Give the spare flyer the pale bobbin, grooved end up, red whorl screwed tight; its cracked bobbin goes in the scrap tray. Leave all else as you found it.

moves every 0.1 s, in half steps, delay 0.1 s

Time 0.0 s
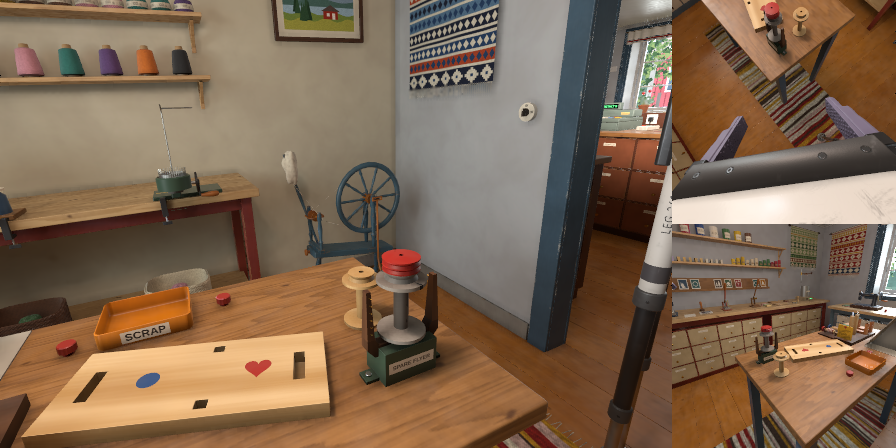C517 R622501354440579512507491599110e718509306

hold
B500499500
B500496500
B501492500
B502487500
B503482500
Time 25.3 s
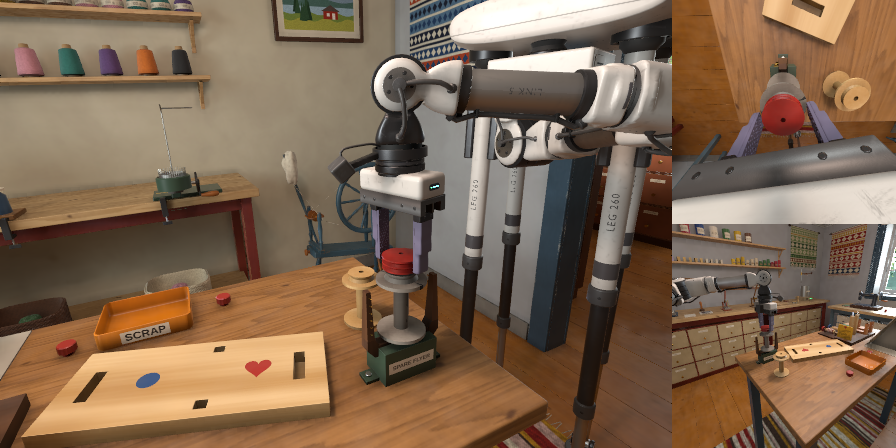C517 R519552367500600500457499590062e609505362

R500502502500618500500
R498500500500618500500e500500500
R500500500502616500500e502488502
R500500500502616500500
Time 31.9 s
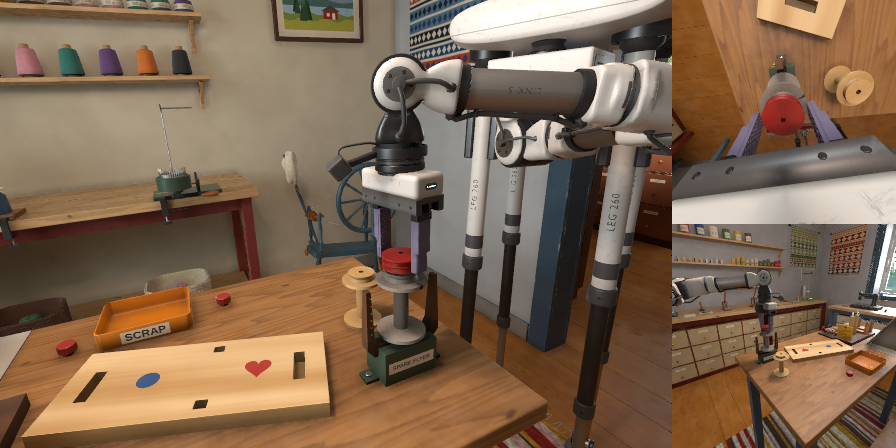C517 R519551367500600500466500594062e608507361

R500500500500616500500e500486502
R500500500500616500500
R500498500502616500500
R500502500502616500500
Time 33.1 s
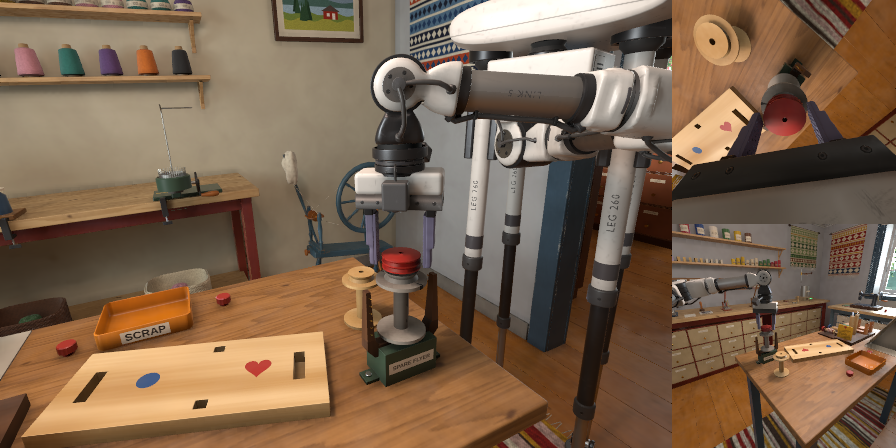C517 R519551367500600500592500461062e608506361

R500500500500464500500
R498500500500414500500
R498500500500388500500
R498500500498382500500
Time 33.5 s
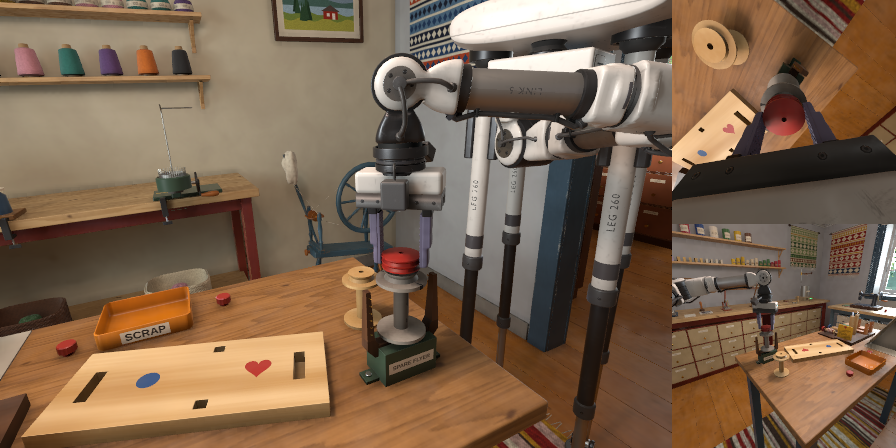C517 R519551367500600500596500473053e609504362

R498500500498382500500
R498500500498382500500
R498500500498382500500
R498498500498382500500
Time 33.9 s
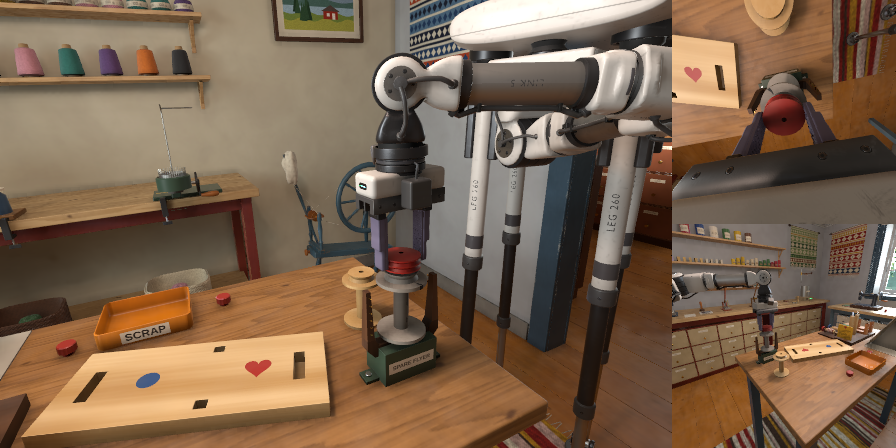C517 R519551367500600500580500560053e609497363

R498498500498382500500
R498498500498382500500
R498498502498382500500
R498498502498382500500e500492502
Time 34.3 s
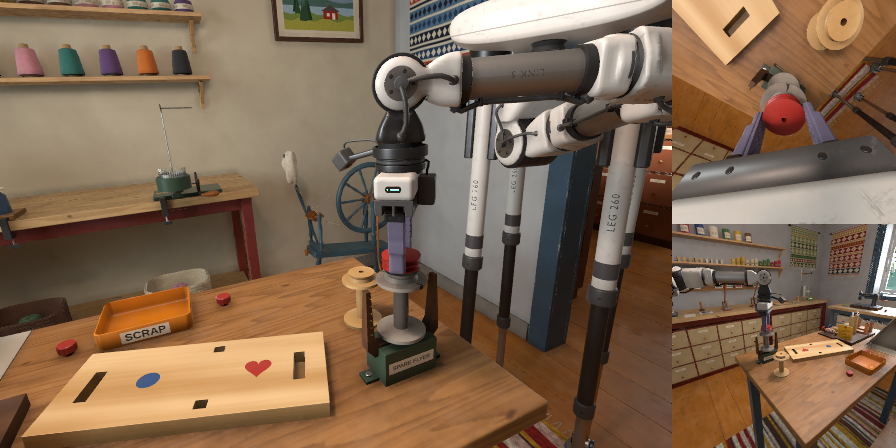C517 R519551367500600501511499599053e609491365

R500498502498384500500
R500498502498384500500e500502500
R500498502498382498500e498502500
R498496502498382498500
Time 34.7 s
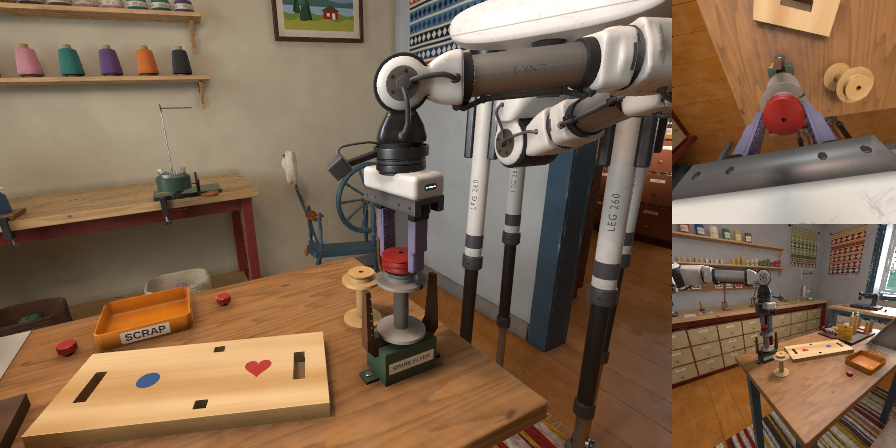C517 R519551367500600501443499582053e610491365

R498496502498384498500e496502498
R498496502498384498500e496502498
R498496502498384498500e496496500
R498496502498382498500e496498500
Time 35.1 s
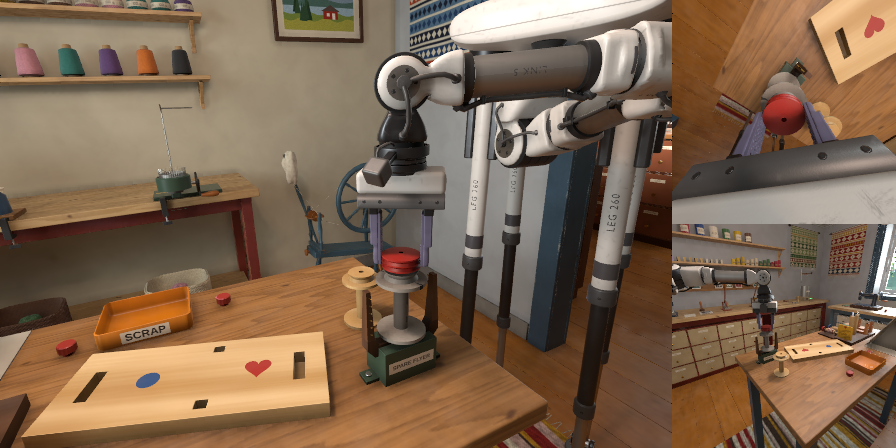C517 R519551367499600501401499515053e610492365

R498496502498382498500
R498496502500384498500
R498496502500384498500e495468512
R498498502500390498500
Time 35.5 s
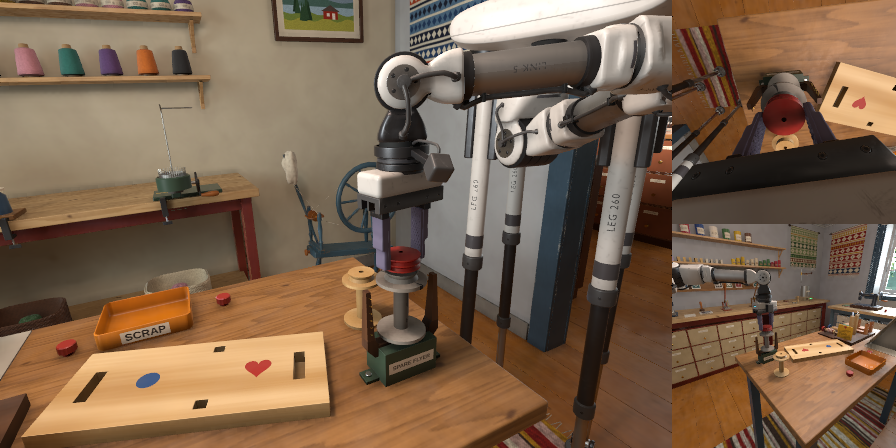C517 R519551367500600500421500438053e610489366

R498498502500428500500
hold
hold
R500500502500500500500
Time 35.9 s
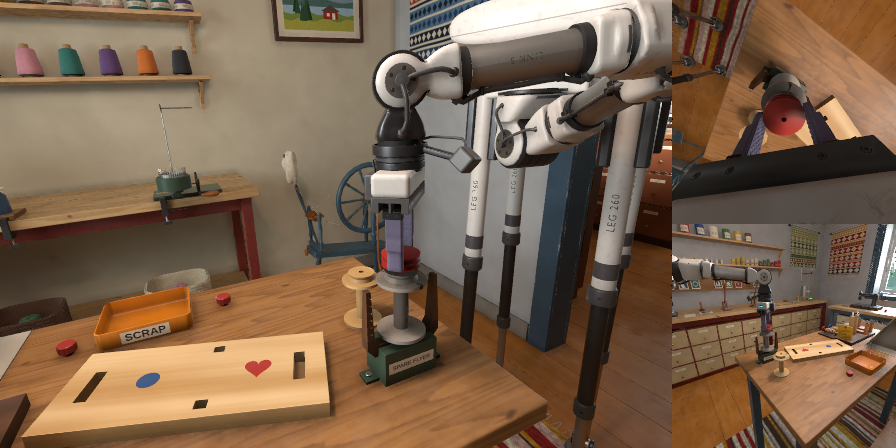C517 R519551367500600500463500407053e609485368

hold
hold
R498484500e502514494
R498468502e502522490
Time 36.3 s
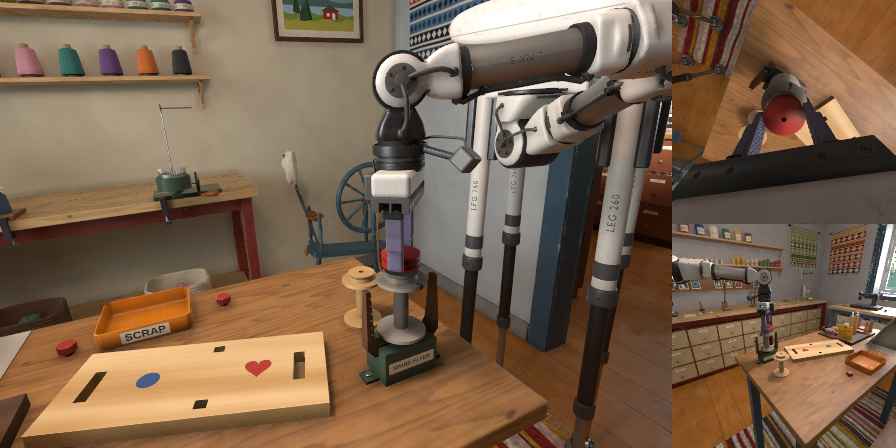C517 R519550367500600500463500407053e609485368

R494460504500506502500e498514494
R489462511500512502500
R473478523500518500500
R456496538500526498500
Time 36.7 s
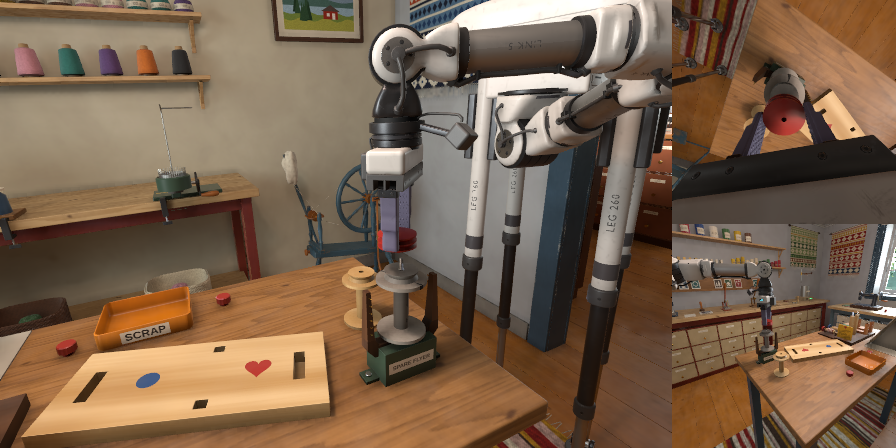C517 R516543369500600500457500410053e607487367

R439522553500538498500
R429540564500548500500
R425554566502556502500
R425560564500560502500
